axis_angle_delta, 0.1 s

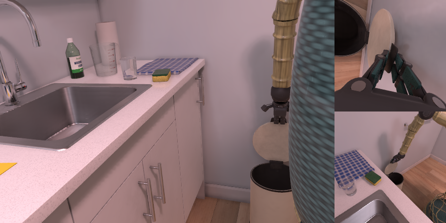R 777 -500 616, 41 -42 -81, 57 -58 59, 20. Camera -193 500 1209, 86 -36 -36, -41 -91 -9

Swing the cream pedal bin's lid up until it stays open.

position: 1.6 -1.6 0.0; rotation: 0.70 0.71 -0.01 2.0; gripper: 2.0
